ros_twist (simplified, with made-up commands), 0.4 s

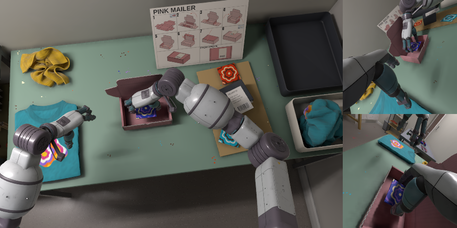R 725 101 850, 0 2 -100, 4 100 2, 87, tips 21 3 154, 29 108 155, 6 112 154. L 632 358 954, -1 0 -100, -77 63 0, 119, tips 22 14 152, 30 -130 153, 5 -130 155. Base. Camera 297 35 2106, 30 -4 -95, -12 -99 0

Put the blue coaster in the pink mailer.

right_twist: {linear: {x: 0.002, y: -0.002, z: -0.095}, angular: {x: 0.00, y: -0.01, z: 0.00}}
right_gripper: {position: 0.072}
right_thumb: {thumb_x: 0.000, thumb_y: 0.000, thumb_z: 0.000}
right_index: {index_x: 0.000, index_y: 0.000, index_z: 0.000}
right_middle: {middle_x: 0.000, middle_y: 0.000, middle_z: 0.000}
left_twist: {linear: {x: 0.000, y: 0.000, z: 0.000}, angular: {x: 0.00, y: 0.00, z: 0.00}}
left_gripper: {position: 0.119}
left_thumb: {thumb_x: 0.000, thumb_y: 0.000, thumb_z: 0.000}
left_index: {index_x: 0.000, index_y: 0.000, index_z: 0.000}
left_middle: {middle_x: 0.000, middle_y: 0.000, middle_z: 0.000}
cmd_vel: {linear: {x: 0.000, y: 0.000}, angular: {z: 0.000}}
